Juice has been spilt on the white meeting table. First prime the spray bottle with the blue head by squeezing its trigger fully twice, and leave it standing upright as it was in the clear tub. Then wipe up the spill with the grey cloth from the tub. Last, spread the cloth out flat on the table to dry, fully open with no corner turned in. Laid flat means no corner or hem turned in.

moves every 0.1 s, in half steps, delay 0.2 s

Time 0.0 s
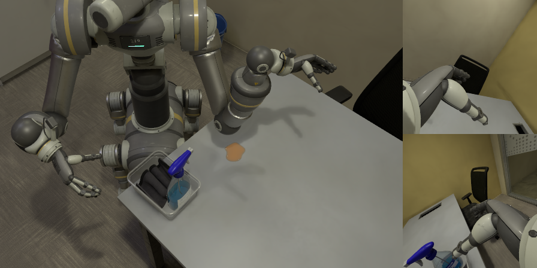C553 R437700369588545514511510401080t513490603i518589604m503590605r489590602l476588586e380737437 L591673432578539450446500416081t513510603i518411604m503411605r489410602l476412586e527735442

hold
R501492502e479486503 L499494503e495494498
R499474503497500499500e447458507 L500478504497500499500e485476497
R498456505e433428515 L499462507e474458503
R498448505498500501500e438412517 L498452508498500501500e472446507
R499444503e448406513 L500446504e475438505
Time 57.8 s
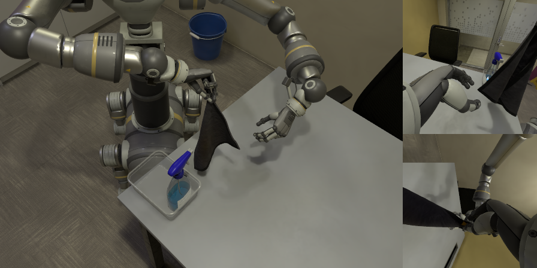C553 R510684421555571457562500579000t514536605i521543606m505541605r492536547l482535543e398634420 L549719421427567515520500598034t513484604i520438605m505437606r492466555l482468550e572685513

hold
hold
hold
hold
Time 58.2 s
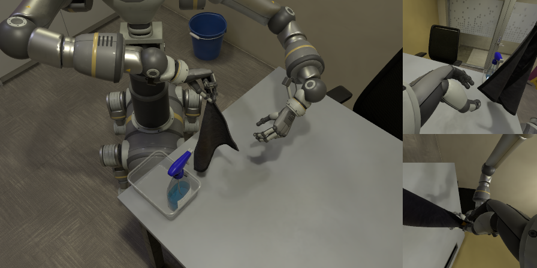C553 R510684421555571457562500579000t514536605i521543606m505541605r492536547l482535543e398634420 L549719421427567515520500598034t513484604i520438605m505437606r492466555l482468550e572685513

hold
hold
hold
hold
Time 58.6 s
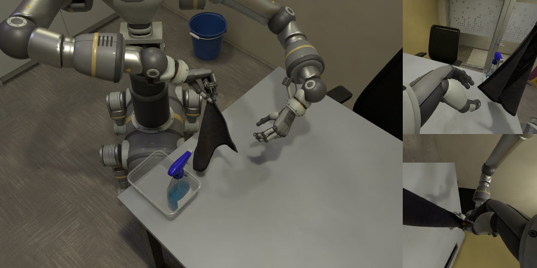C553 R510684421555571457562500579000t514536605i521543606m505541605r492536547l482535543e398634420 L549719421427567515520500598034t513484604i520438605m505437606r492466555l482468550e572685513

hold
hold
hold
hold
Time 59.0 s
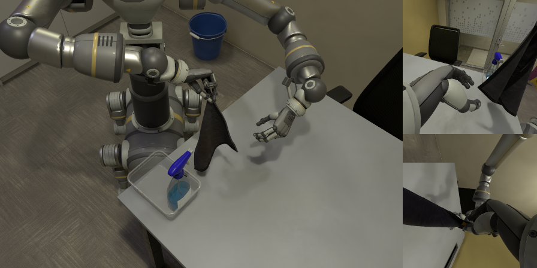C553 R510684421555571457562500579000t514536605i521543606m505541605r492536547l482535543e398634420 L549719421427567515520500598034t513484604i520438605m505437606r492466555l482468550e572685513

hold
hold
hold
hold
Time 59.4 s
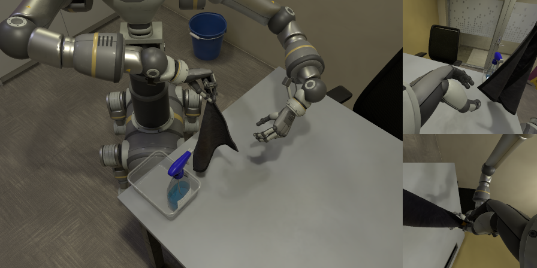C553 R510684421555571457562500579000t514536605i521543606m505541605r492536547l482535543e398634420 L549719421427567515520500598034t513484604i520438605m505437606r492466555l482468550e572685513

hold
hold
hold
hold
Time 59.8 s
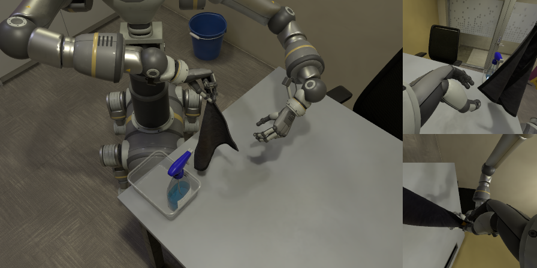C553 R510684421555571457562500579000t514536605i521543606m505541605r492536547l482535543e398634420 L549719421427567515520500598034t513484604i520438605m505437606r492466555l482468550e572685513

hold
hold
hold
hold
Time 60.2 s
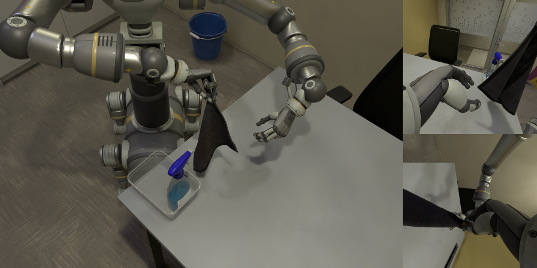C553 R510684421555571457562500579000t514536605i521543606m505541605r492536547l482535543e398634420 L549719421427567515520500598034t513484604i520438605m505437606r492466555l482468550e572685513

hold
hold
hold
hold
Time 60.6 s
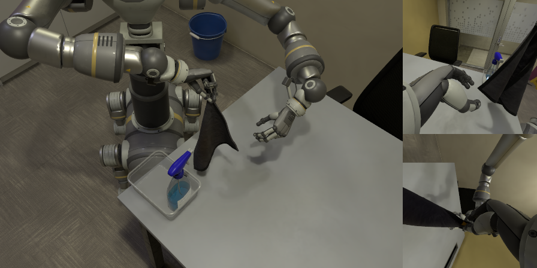C553 R510684421555571457562500579000t514536605i521543606m505541605r492536547l482535543e398634420 L549719421427567515520500598034t513484604i520438605m505437606r492466555l482468550e572685513

hold
hold
hold
hold
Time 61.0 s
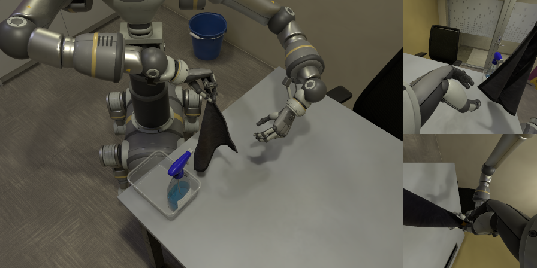C553 R510684421555571457562500579000t514536605i521543606m505541605r492536547l482535543e398634420 L549719421427567515520500598034t513484604i520438605m505437606r492466555l482468550e572685513

hold
hold
hold
hold
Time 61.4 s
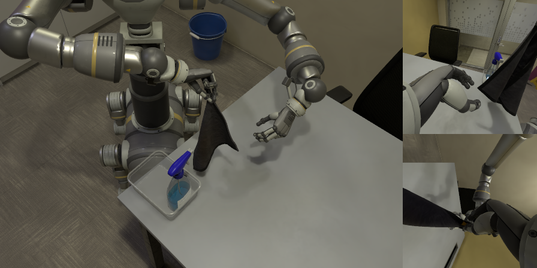C553 R510684421555571457562500579000t514536605i521543606m505541605r492536547l482535543e398634420 L549719421427567515520500598034t513484604i520438605m505437606r492466555l482468550e572685513

hold
hold
hold
hold
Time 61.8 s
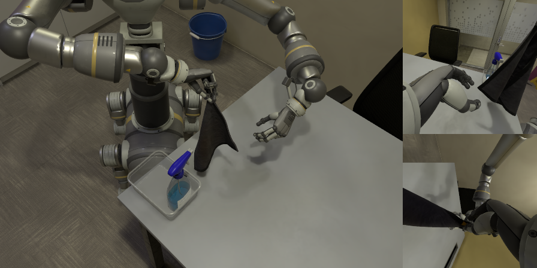C553 R510684421555571457562500579000t514536605i521543606m505541605r492536547l482535543e398634420 L549719421427567515520500598034t513484604i520438605m505437606r492466555l482468550e572685513

hold
hold
hold
hold
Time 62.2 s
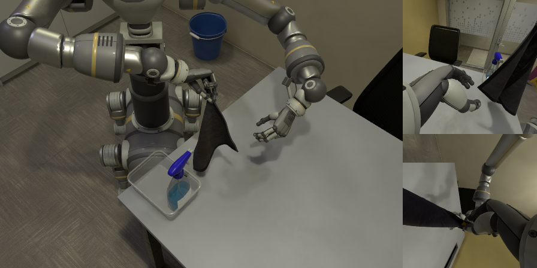C553 R510684421555571457562500579000t514536605i521543606m505541605r492536547l482535543e398634420 L549719421427567515520500598034t513484604i520438605m505437606r492466555l482468550e572685513

hold
hold
L496504493500506500500m500501499
L492506486501514502500t500497500i500501500m500503499l500499499
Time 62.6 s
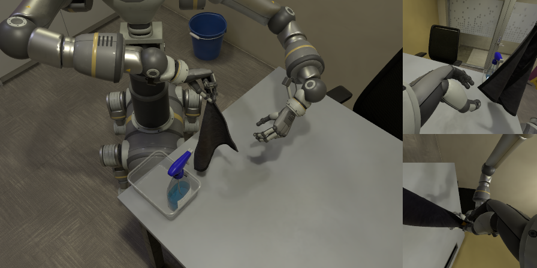C553 R510684421555571457562500579000t514536605i521543606m505541605r492536547l482535543e398634420 L549719421427567515520500598034t513484604i520438605m505437606r492466555l482468550e572685513

R500500500 L488510475501520502500t500491499i500504500m500505499r500500499
L486514467501526502500t500499500i500500501m500501500r500501500
L484516463502532503500t500502500i500499500m500498500
L483516461502534503500l500500501
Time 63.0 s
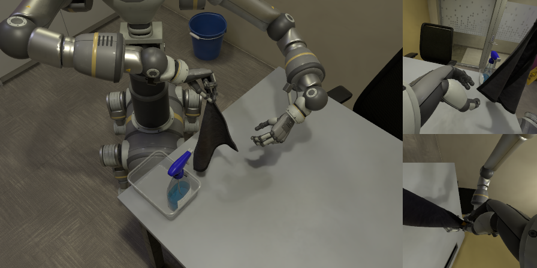C553 R511684421555571457562500579000t514536605i521543606m505541605r492536547l482535543e398633420 L547721417429566524531499595026t513479604i520440605m505441605r492466555l482467549e571687506

L480516461502536503500
L478516462502536503500
L476518465502534503500
L475520475501530502500
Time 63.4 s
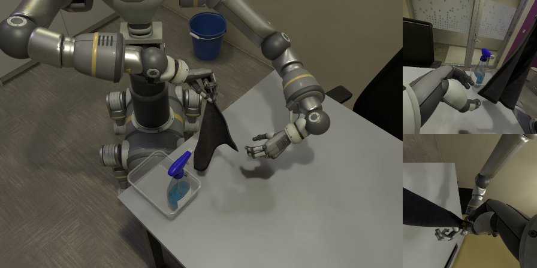C553 R511684421555571456562500579000t514536605i521543606m505541605r492536547l482535543e398633420 L544724410436563543555499584032t513483604i520438605m505438605r492467555l482467550e565691486

L472522495501522502500
L470524512500516500500
L469524527500508500500
L472522532
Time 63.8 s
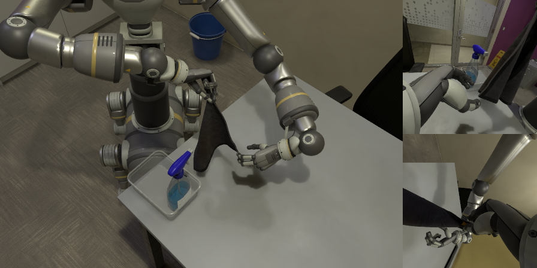C553 R510684421555571457562500579000t514536605i521543606m505541605r492536547l482535543e398633420 L538729407444562556571499571032t513483604i520438605m505438605r492467555l482467550e557691470

L477518532
L483514526
L490508515
L496504505
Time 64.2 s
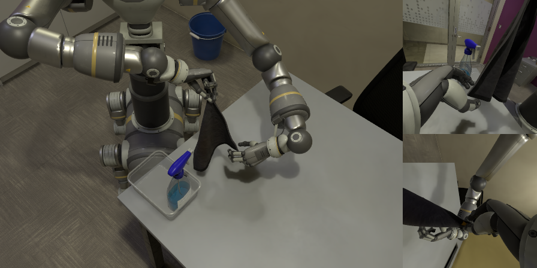C553 R510684421555571457562500579000t514536605i521543606m505541605r492536547l482535543e398634420 L532734413446562557572499569032t513483604i520438605m505438605r492467555l482467550e557695477

hold
L500500500t500499500i500501500m500501500
Lt500496500i500504500m500504500
hold
